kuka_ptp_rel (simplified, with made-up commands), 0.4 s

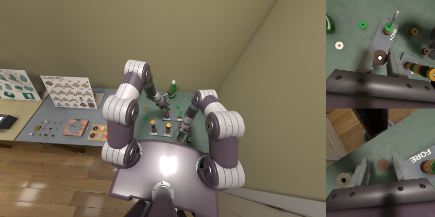R joints -14 52 48 73 25 41 4, 270 -73 64, -55 15 -82, 25 97 1, 50. L joints -3 41 29 95 90 29 28, 472 56 179, 19 -50 -85, -94 -35 -1, 31. Torso joints 874. Base. Camera 9 13 915, 51 10 -86, 18 -98 0

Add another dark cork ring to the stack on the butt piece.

R: PTP_REL {A1 -0.32, A2 7.61, A3 -0.92, A4 -5.70, A5 0.80, A6 -0.95, A7 -0.63}
L: PTP_REL {A1 1.51, A2 9.46, A3 6.29, A4 -10.82, A5 8.44, A6 3.23, A7 -11.04}
L: GRIP(27.4)
